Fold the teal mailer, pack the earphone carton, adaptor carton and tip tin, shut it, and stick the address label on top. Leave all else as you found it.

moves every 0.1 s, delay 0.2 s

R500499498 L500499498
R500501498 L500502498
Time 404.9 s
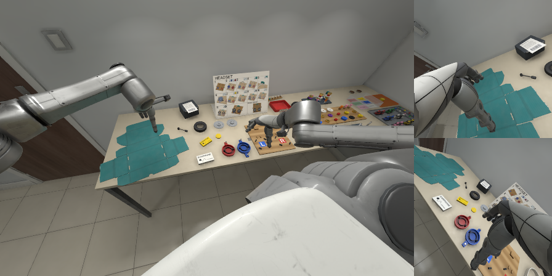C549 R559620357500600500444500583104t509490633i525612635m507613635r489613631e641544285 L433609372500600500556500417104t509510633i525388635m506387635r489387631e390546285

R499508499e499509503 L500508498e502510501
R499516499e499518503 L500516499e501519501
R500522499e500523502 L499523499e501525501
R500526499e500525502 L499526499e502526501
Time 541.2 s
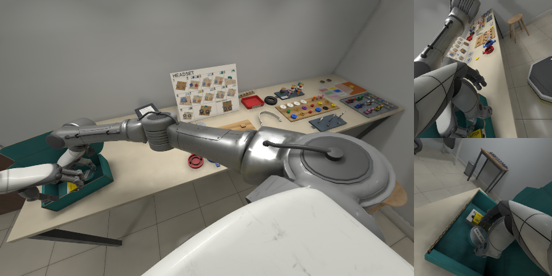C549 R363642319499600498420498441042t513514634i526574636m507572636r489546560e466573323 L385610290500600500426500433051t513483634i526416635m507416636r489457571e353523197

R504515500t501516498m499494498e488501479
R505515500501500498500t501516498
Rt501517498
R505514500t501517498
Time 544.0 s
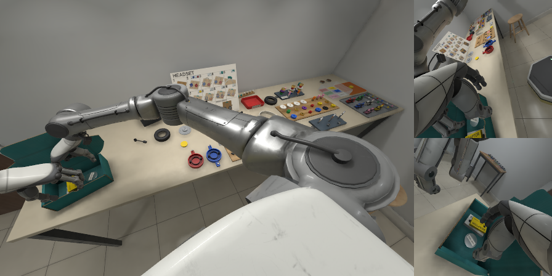C549 R370624322498600500419498441066t511507634i526589635m507589635r489544569e475560338 L385610290500600500426500433051t513483634i526416635m507416636r489457571e353522197

R557493517499502499500t500503500
R557494517500502499500
R557494518500502499500e553493524
R556494518499502499500e552491520
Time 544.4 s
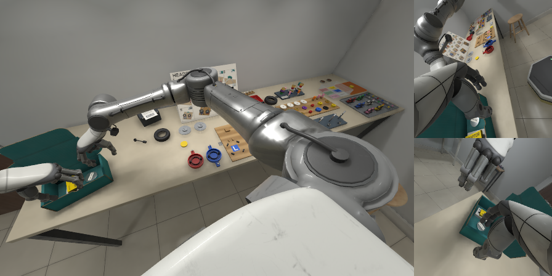C549 R393620330498600500417498444062t512511634i526590635m507589635r489543571e497556356 L385610290500600500426500433051t513483634i526416635m507416636r489457571e353522197

R556494518499502499500
R557494518499502499500
R557493518500502499500
R557494517500502499500
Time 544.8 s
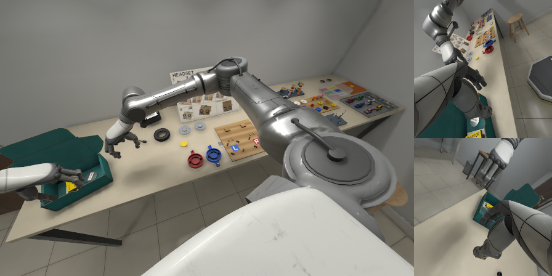C549 R417617337498600500415498447061t512512634i526590635m507589635r489543571e521552365 L385610290500600500426500433051t513483634i526416635m507416636r489457571e353522197

R556494517500502499500e552488502
R556494518499502499500
R556494518499502499500
R556494518500502499500
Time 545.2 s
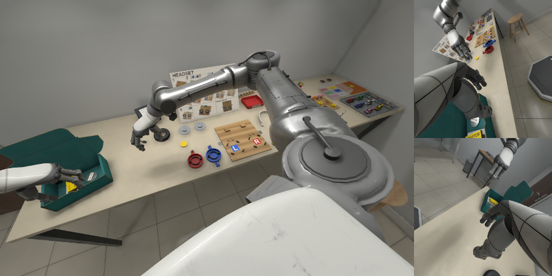C549 R441615345499600500413499450061t512512634i526590635m507589635r489543571e545548368 L384610290500600500426500433051t513483634i526416635m507416636r489457571e352523197

R556493518500502499500
R556494518500503499500e549485485
R556494518e545483483
R556493518500502499500e544483480
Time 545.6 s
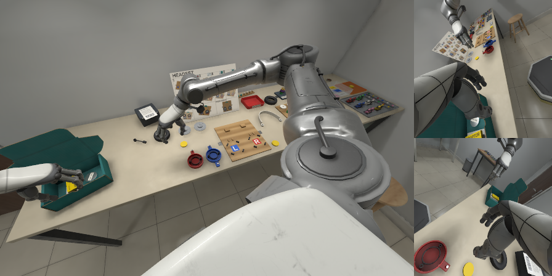C549 R465612352499600500412499453061t512512634i526590635m507589635r489543571e569542364 L384610290500600500426500433051t513483634i526416635m507416636r489457571e352522197

R545494515500502499500e533488483
R523498507e514496492
R506499502e502500499
Re496500502
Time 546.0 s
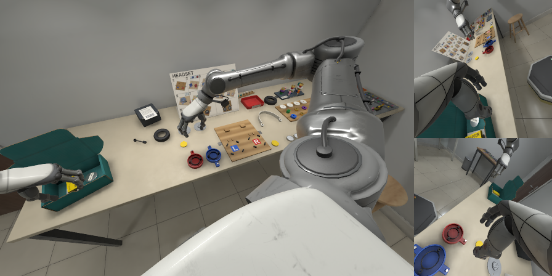C549 R485610359499600500410499456061t512512634i526590635m507589635r489543571e588536356 L384610290500600500426500433051t513483634i526416635m507416636r489457571e352523197

hold
hold
B500503500
B502511501
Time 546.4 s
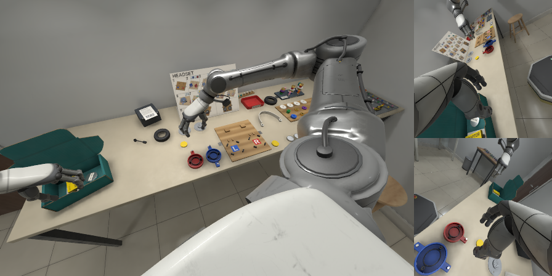C549 R485611359500600500410500456061t512512634i526590635m507589635r489543571e589535355 L384611290500600500426500433051t513483634i526416635m507416636r489457571e352523197

B504522502
B506534502
B508545503
B510554504
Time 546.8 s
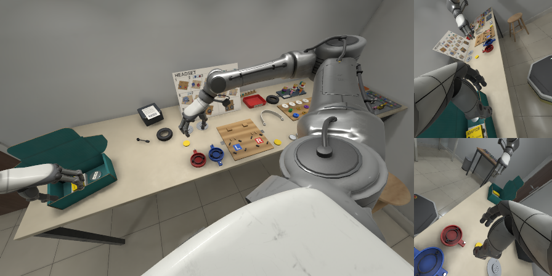C549 R484611359500600500410500456061t512512634i526590635m507589635r489543571e589535355 L383610290499600500426499433051t513483634i526416635m507416636r489457571e352523197

B511559504
B511561504
B511562504
B511559504
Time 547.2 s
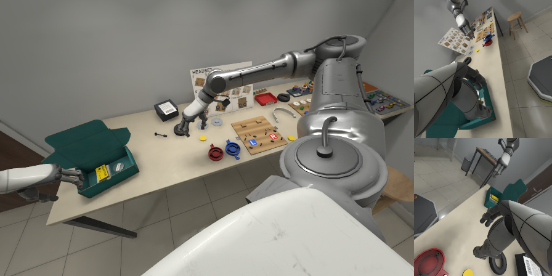C549 R485610359500600500410500456061t512512634i526590635m507589635r489543571e592535357 L384611290500600500426500433051t513483634i526416635m507416636r489457571e355523199

B510554504
B508546504
B506537503
B505526502
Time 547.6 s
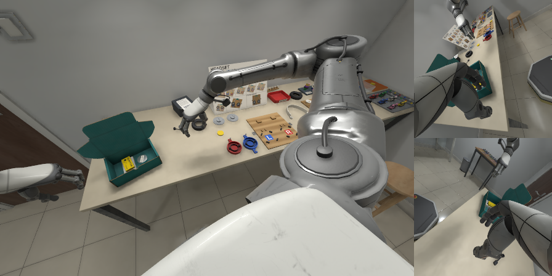C549 R486610360500600500410500456061t512512634i526590635m507589635r489543571e592535357 L385611291500600500426500433051t513483634i526416635m507416636r489457571e355523199

B503513501
hold
hold
hold
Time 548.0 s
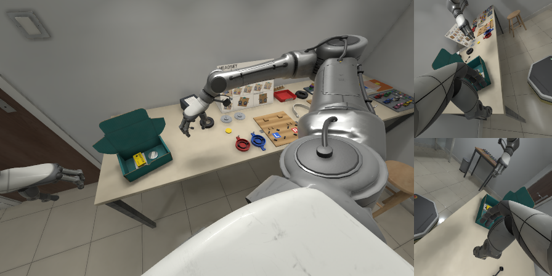C549 R486610360501600500410501456061t512512634i526590635m507589635r489543571e590535356 L385611291500600500426500433051t513483634i526416635m507416636r489457571e353523198

hold
hold
hold
hold
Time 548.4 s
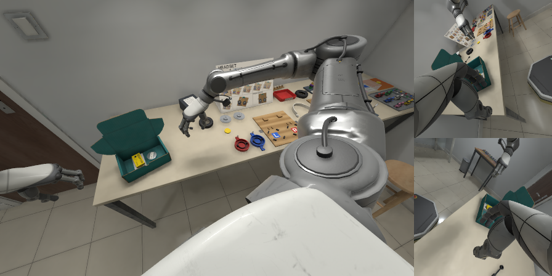C549 R485611359500600500410500456061t512512634i526590635m507589635r489543571e588535355 L384610290500600500426500433051t513483634i526416635m507416636r489457571e352523197

hold
R492492502504488505500t500502500i500498500m500498500 L503492509506512502500t500498500i500502500m500503500
R482485504508476511500t501505500i500494500m500495500 L503484518513524504500t501495500i500505500m500505500
R477482505509472513500t501509500i500491500m500492500 L503482522515528504500m500505500
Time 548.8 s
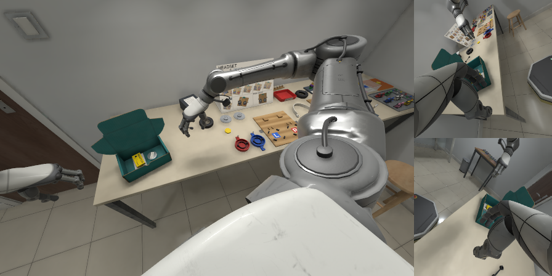C549 R485610360499600501411500454061t512512634i526589635m507589635r489543571e589535355 L384610291499600501425500434051t513483634i526416635m507416636r489457571e352523197

R477483506509472512500t502510500i500490500m500490500 L502483523515528504500t501496500i500505500m500505500
R478483506509472512500t501504500i500495500m500495500 L503482522515528504500t501496500i500504500
R479482506509472513500t500503500i500496500m500496500 L503482521515528504500t500498499i499500500e498510521
R479482506509472513500t500503500 L503482522515528504500t500494499i499502500m500504499r500500499e499509525
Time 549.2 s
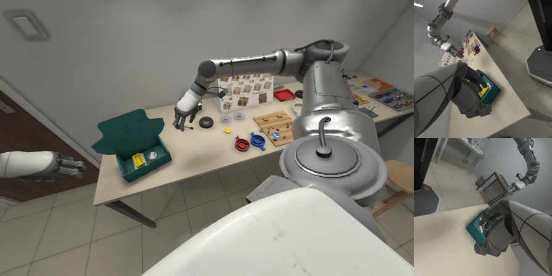C549 R474603363478597510439494421042t514521634i526579636m507579635r489543571e583538359 L385603302498597524404505471040t514478634i526422635m507422636r489457571e351526203

R478483506510472513500t500501500m500499500 L502483523515527504500t500499500i500501500m500500499r500500501e500509527
R478483507510472513500t500505499i500496499m500497499r500500499e471508511 L501483523515528504500t500498500m500501499r499500500e501509528
R478483508509472512500t500501500i500499500m500499500r501500500e468507510 L501483523515528504500t500501501m500498501r500500501
R478483508509472512500t500504500i500498500m500499500e466509509 L501483523515528504500m500499501
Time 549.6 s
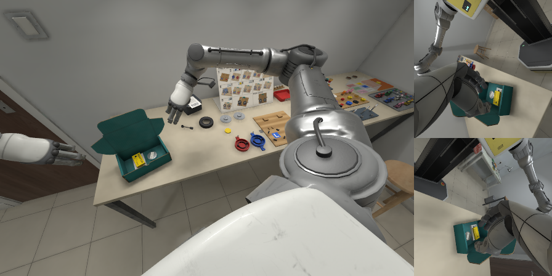C549 R464595366455589509478498402037t514523634i526577636m507577635r489543571e573543363 L386595313507589544401501514034t515474634i525424635m507425635r489457571e350530211

R478484507510473512500t500499501i500502501m500501501r500500501e466506508 L501484523515527504500
R477483508510473513500i500502500 L502483524515527504500
R477483508509473512500 L502483524515527505500
R477485507509474512500 L502485524515526505500e509504536
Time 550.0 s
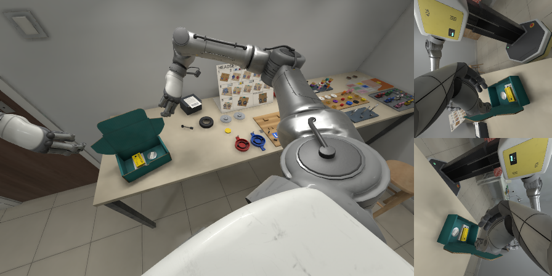C549 R453587369438578498519512403034t514526634i526576636m507576635r490543571e560545366 L387587324525578557416488553035t514475634i526424635m507423636r489457572e352533223

R476489505509476511500 L504489524513523504500
R474498501507483507500 L509498524509517503500
R474507497504491504500 L512507522505510502500
R484506496502496502500 L509506514503504501500
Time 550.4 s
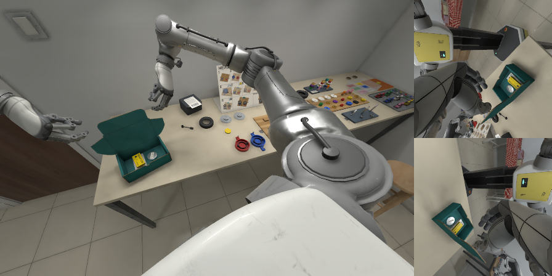C549 R442582371429568481550529419036t514525635i526577635m507577636r489544572e544547368 L389582335542568559441471576035t514475634i526424635m507423636r489457572e355536237

L504501504
R501499498
hold
hold
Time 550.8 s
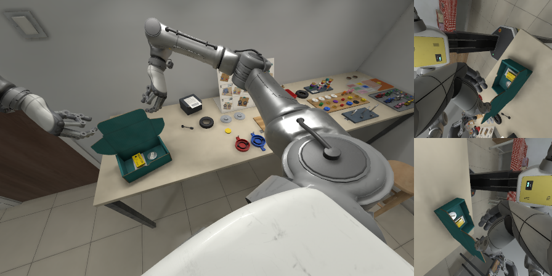C549 R436584370429567478554532422036t514525635i526577635m507577636r489544572e536549367 L393584340546567559447468578035t514475634i526424635m507423636r489457572e358539245

hold
L501500499
L502499498
hold
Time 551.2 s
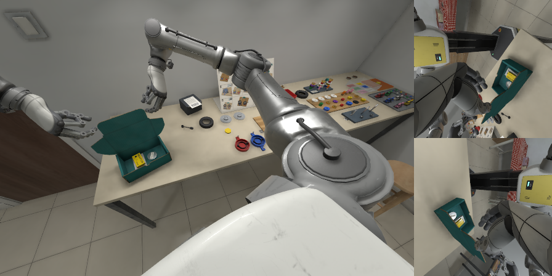C549 R436584370429567478554532422036t514525635i526577635m507577636r489544572e536549367 L392584340545567559446468578035t514475634i526424635m507423636r489457572e358539245

hold
hold
R501499499
R498501498t501505500i500497500m500496500 L502502502t501496500i500503500m500504500
R493505497t501506500i500495500m500495500 L505508507499500500500t501494500i500504500m500505500
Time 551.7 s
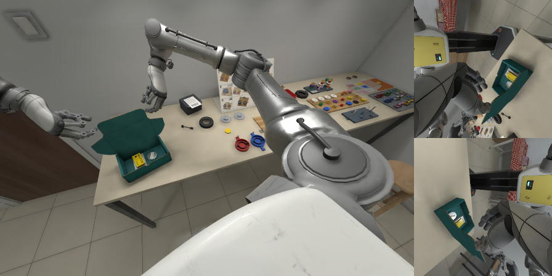C549 R436584370429567479554532422036t514525635i526577635m507577636r489544572e536549367 L393584340545567559446467578035t514475634i526424635m507423636r489457572e358539244

R490508497499500500500t501506500i500495500m500495500 L507512510i500504500m500506500
R489509497t501505500i500495500m500494500 L507513511499499499500t501495500i500504500m500506500e508505515
R489509496t501505500i500495500m500495500e485503498 L507513511t501496500i500504500m500506500e509506517
R489509496500500500500t501505500i500495500m500494500 L507512511t501496500i500504500m500506500
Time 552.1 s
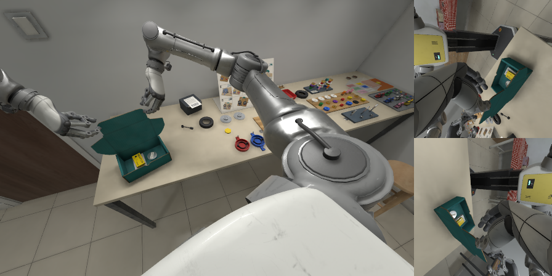C549 R433586370429567478554532422026t515530635i526573635m507572636r489544572e533550367 L394587343545567558446468578026t515470634i526427635m507428636r489457572e359541248

R489508496t501505500i500495500m500494500 L506509508500500500500t501496500i500504500m500506500
R489509495499500499500t501505500i500495500m500494500 L504504502t501496500i500504500m500506500
R492507496t501505500i500495500m500494500 L502500499501500501500t501496500i500504500m500506499
R496503497501500500500t501505500i500495500m500494500 L501499498t501496500i500504500m500506499
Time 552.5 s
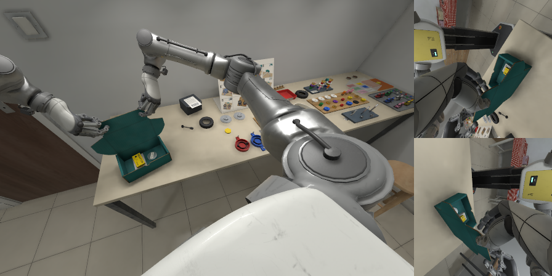C549 R428591368429567477554531422013t516536635i526566635m507565636r489544572e528552366 L397592347546567558446470578014t516465634i526432635m507436636r489457572e362543253

R501499498502500501500t501505500i500494500m500494500 L501499497501500501500t501496500i500504500m500505500
Ri500498500 Lt501496500i500505500m500504500
R502499499501500501500t501509497i499495498m500496498r500500499 L502499498501500501500t500498500i500505500
R501500498501500501500t502519492i497491496m499493495r500500497 Lt500501500i500505500m500500499
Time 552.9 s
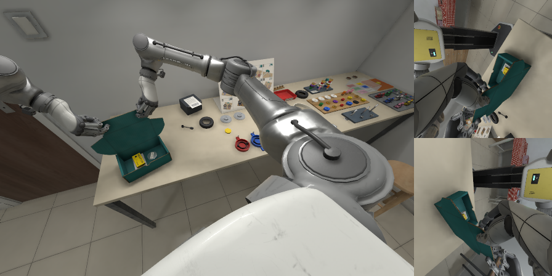C549 R426593368430567478555531422002t517541635i526561636m507557636r489544572e526553366 L397593347545567559446468578003t517460634i526437635m507443635r489457572e362543252

R501500498501500501500t503526488i497487494m499489493 L503501496505500503500t501493498i499502499m500503499r500500499
R501499498t503524489i497488495m499490494r500500497 L506503491512500507500t502483494i498505497m499507497r500500497
R503500495505501503500t502524489i498487495m499489494r500500497 L508504486516500511500t503473489i498508496m499511495
R506502491512501508500t502524489m498488493r500500497 L508505485517500512500t503472488i498509496m499510494r500500497e487497471
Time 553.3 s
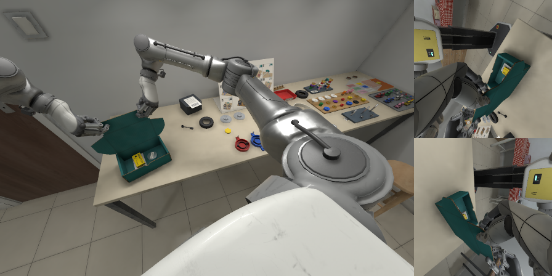C549 R426593367429567478554533423000t517543634i525560635m507556635r489544569e527553366 L398593347543566561447464577002t517461635i526442636m507445635r489457571e361543250

R509504488516500511500t502524490i498489496r500500497 L508506487517500512500t503473488r500500497
R510505488517500512500t502524490m498488494r500501497e532503502 L507507489517500512500t503473488r500500497
R508506489517500512500t502525489r500501497 L505508490517500512500t503474489r500500497
R507506490517500512500t502525489r500501497 L504509491517500512500t503474489r500499497
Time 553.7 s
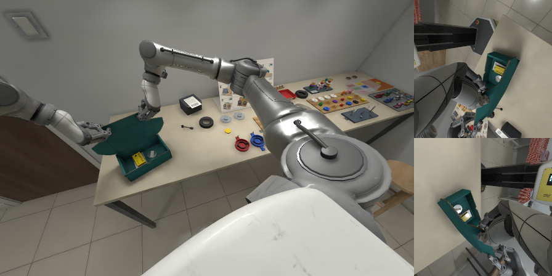C549 R428594365422562488550549428000t517543634i526558635m507556635r489544565e536555367 L401594343533556576455438565000t517459634i525442634m508446635r489457567e355542238

R507507491517500512500t502525489 L504510491517499512500t503474489r500499497
R507507491517500512500t502525489r500501498 L504511492517499512500t503474489r500499497
R506508491516500512500t502525489 L503511492517500511500t503473489
R505509492516500512500t502525489r500502499 L503512493518500511500t503473489i499507497r500499498
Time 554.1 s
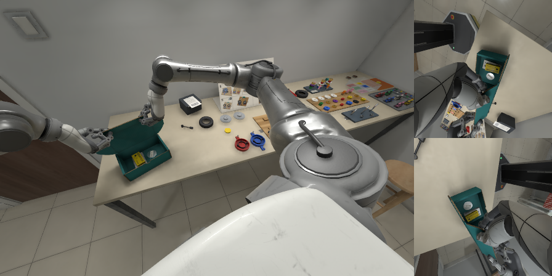C549 R430595362412548503539574445000t517543634i526558635m507556635r489545562e549556367 L403596340524540588469417546000t517459634i525442634m508446634r489456563e351543228

R505509493517500512500t502525489 L503512493518500512500t503473489
R505509493517500512500t502525489 L503513494518500512500t503473489r500498499
R504509493517501512500t502525489 L502513495517499512500t503473489m498511494
R503510494517501513500t502525489 L501514497517499512500t503473489i498506498
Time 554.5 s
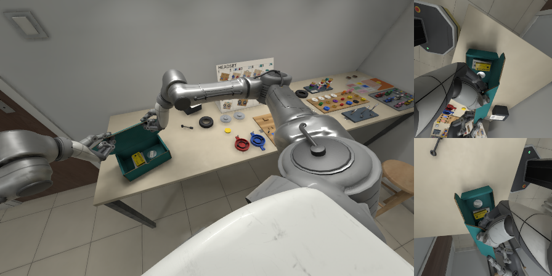C549 R432598359405530512524591466000t517543634i526558635m507556635r489547560e559563365 L404599337520520596485404523000t517459634i525443634m508446634r489455561e350555220

R503510496517500513500t502524490 L500514498518499511500t503473489
R502511497517500513500t502524489 L501515498518499511500t503473489
R502511498518501513500t502524489 L501515498518499512500t503473489i499505498
R501511498518501513500t502524489m499487493e509548472 L501515498518500512500t503473488
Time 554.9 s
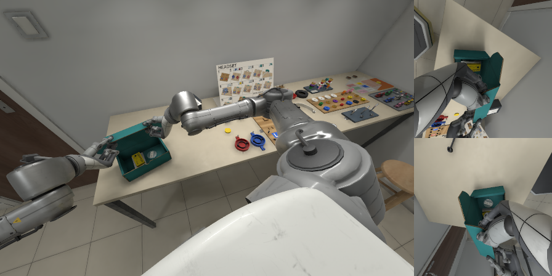C549 R434601357402509517507599490000t517544634i526558635m507557635r489547560e565577360 L405602336518498598502400498000t517460635i525444634m509447634r489453560e354574213

R501512498517500512500t501523490e509548468 L500513498514500509500t503473488
R501512498517500513500t501523490e508548465 L500509498507499505500t503473488i499504498m496511493
R501510499513501510500t501523490 Lt503473489m496512493
R501506500507501505500t501523490 Lt503473489
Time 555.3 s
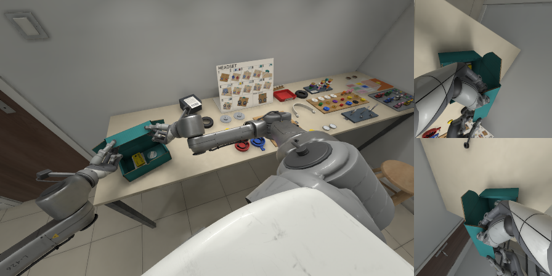C549 R434606356402487516490598516000t518544634i526558635m508557636r489547560e570597349 L405607336521478595518405474000t517459634i525444634m509446635r489453560e361594206

R500503500t501524490 Lt503474489
Rt501524489 Lt503474489m496514492
Rt501524489 Lt503474489
R501497501494501496500t501513496i498495498m499494497 L499495500494500496500t501486495i500502499m498507496
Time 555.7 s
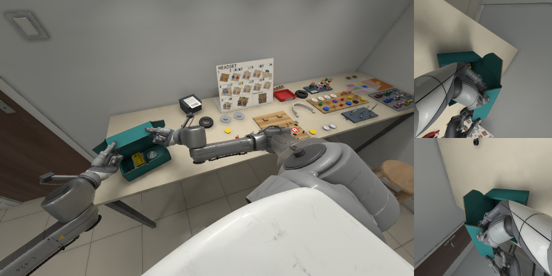C549 R434608356404476514481594528000t517544634i526558635m508557635r489547560e572606342 L405608335520476595519406473000t517458634i525444634m509445635r489453560e363596205

R501490502484500489500t500500501i500500501m500499500 L498488500485500489500t500501500i500501500m502501500
R502486504478500485500t500499500i500501500m500501500 L497485500479500485500i500499500m502500500
R504485504478500484500e492441535 L496484498478500485500m501499500e478435518
R507483504479500484500t500501499i500501500m500502500 L494482494478500485500t500499500i500499500e482432514
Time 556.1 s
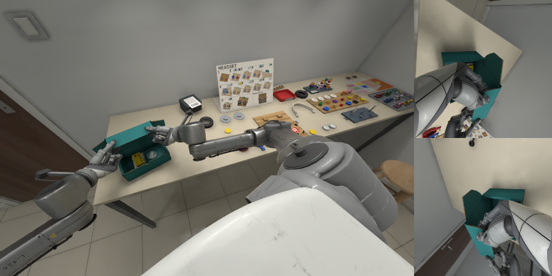C549 R434606356403484516487598518000t517542635i526558636m508557636r489547560e570598348 L405606336519484597512402482000t517459634i525443634m508445635r489453560e358587209

R511480505479500484500t500501499i500502500m500502500 L493479491477500485500t500500499i500498500m501499499e486428511
R514478506477500483500t500497499i500505500m500505500 L490477489476500484500t499504499i500494500m501495499e491424508
R517477507475501482500t499493499i500508500m500509500r500498505e497460511 L487476487474499483500t499508499i500488500m501488499r500502505e496427506
R516481509474504482500t498489500i500511500m500512500e493450510 L486480488474496482500t498510500i501485501m499486500
